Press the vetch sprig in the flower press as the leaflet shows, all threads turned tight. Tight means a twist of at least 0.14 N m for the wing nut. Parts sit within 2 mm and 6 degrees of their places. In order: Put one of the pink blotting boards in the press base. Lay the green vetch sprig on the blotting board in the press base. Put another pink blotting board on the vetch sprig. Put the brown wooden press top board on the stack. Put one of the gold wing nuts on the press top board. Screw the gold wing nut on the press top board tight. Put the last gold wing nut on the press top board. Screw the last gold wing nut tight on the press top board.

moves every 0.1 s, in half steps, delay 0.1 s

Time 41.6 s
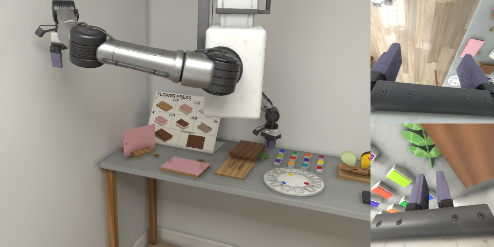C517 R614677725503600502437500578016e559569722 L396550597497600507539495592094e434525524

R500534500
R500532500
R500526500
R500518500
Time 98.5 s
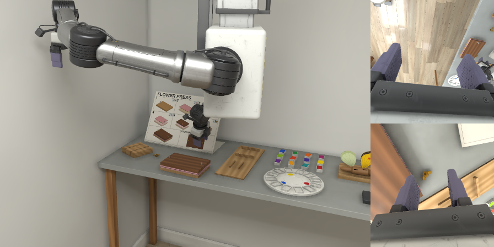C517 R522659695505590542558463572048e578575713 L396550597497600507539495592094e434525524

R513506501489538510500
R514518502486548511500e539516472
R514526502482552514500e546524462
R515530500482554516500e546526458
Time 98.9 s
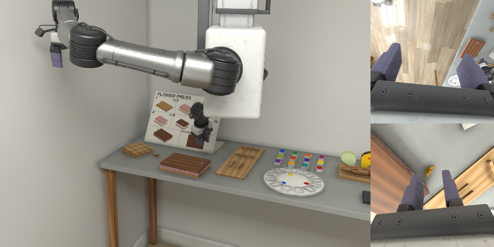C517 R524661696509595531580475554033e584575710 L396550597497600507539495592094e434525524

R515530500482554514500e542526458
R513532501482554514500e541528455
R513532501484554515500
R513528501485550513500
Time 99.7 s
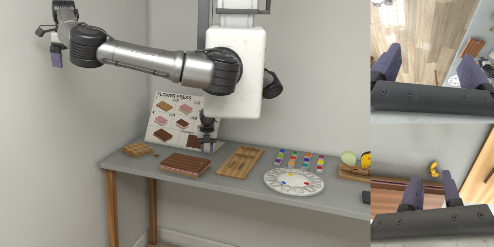C517 R530673696502600503599498487033e600586692 L396550597497600507539495592094e434525524

R504522502496510503500
R501514498
hold
hold
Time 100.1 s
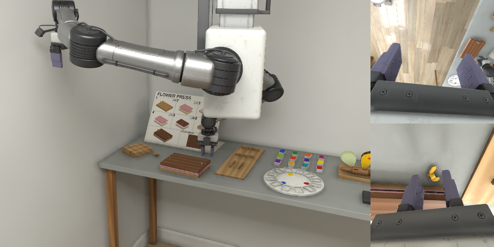C517 R531677696500600500598500480033e600589689 L396550597497600507539495592094e434525524

R500506500
R500514500e498514490
R500524500500502500500
R500532500
R500532500
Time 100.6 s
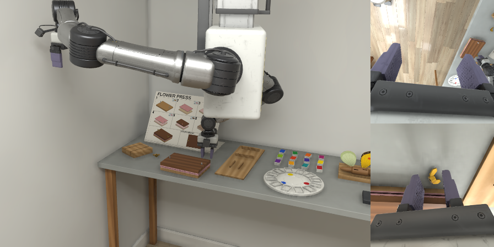C517 R531680696500600500598500480033e600591688 L396550597497600507539495592094e434525524

R500526500
R500520500
R500514500
hold
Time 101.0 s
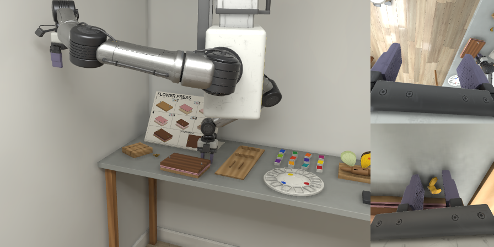C517 R530686696500600500598500479033e598595687 L396550597497600507539495592094e434525524

hold
R500500500500500500497
hold
hold
R500500500500500500497
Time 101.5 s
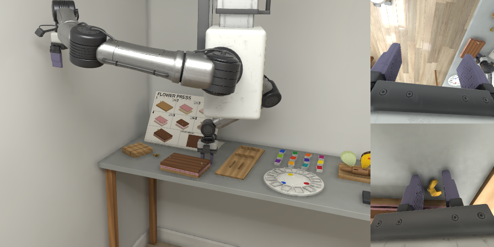C517 R530687696500600500598500479032e598595686 L396550597497600507539495592094e434525524

R500500500500500500497
R500500500500500500497
R500500500500500500497
R500500500500500500497
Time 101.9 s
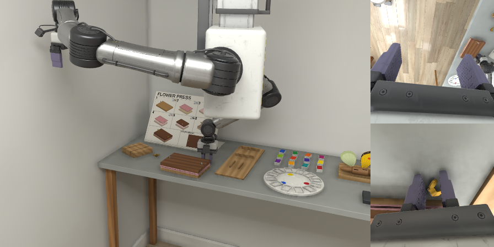C517 R530687696500600500598500479026e598595686 L396550597497600507539495592094e434525524

R500500500500500500497
R500500500500500500497
R500500500500500500497
R500500500500500500497
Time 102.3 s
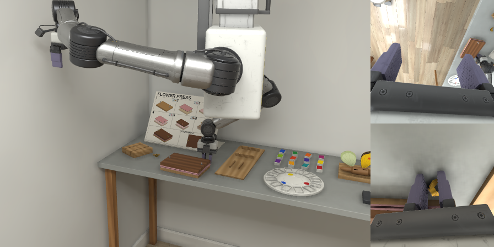C517 R530687696500600500598500479020e598595686 L396550597497600507539495592094e434525524

R500500500500500500497
hold
hold
R503496504500500500497
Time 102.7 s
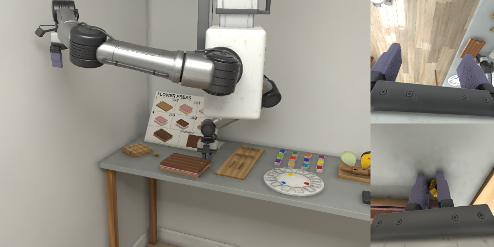C517 R530687696500600500598500479016e598595686 L396550597497600507539495592094e434525524

R505494509
R508494515
R512498517
R515500516
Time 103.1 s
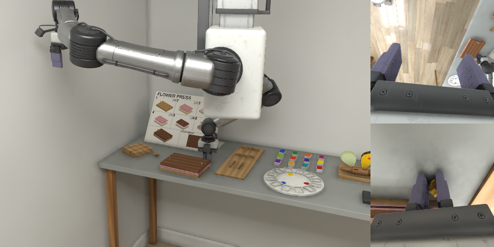C517 R531686698500600500598500479016e598594687 L396550597497600507539495592094e434525524

R511502514
R508504511
R504504506500500500525
hold
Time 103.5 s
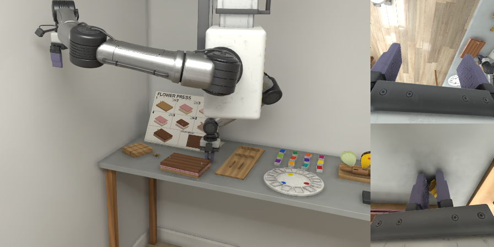C517 R534686701500600500598500479016e599592688 L396550597497600507539495592094e434525524

R500502500
hold
R500500500
hold
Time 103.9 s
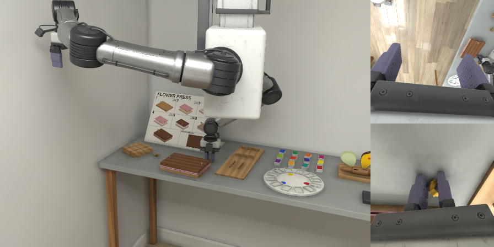C517 R534687701500600500598500479023e599592688 L396550597497600507539495592094e434525524

hold
hold
hold
hold
R503490499500508500507
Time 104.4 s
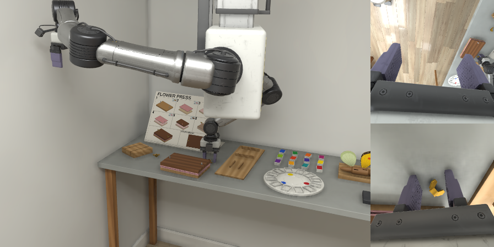C517 R534687702500600500598500479041e599592688 L396550597497600507539495592094e434525524

R503476499500518500500
R504458497503530499500e524494478
R504444497503540499500e529494471
R506436496501548498500e530494468
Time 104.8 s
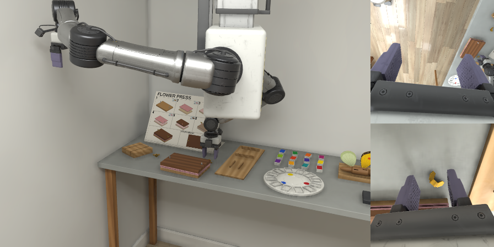C517 R535680701500600501593500463048e601591686 L396550597497600507539495592094e434525524

R506438496501554498500
R507452494502558496500
R507470494502560496500
R506486496501558498500
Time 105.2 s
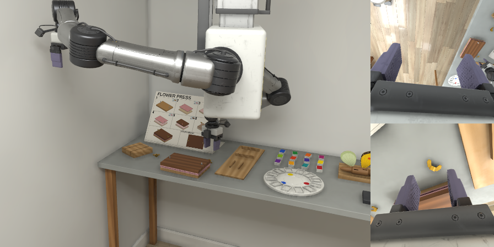C517 R536668700502600501570499429048e607591679 L396550597497600507539495592094e434525524

R504500495501556498500
R504516495501554498500e492542450
R504530495503550499500
R505540494501540498500
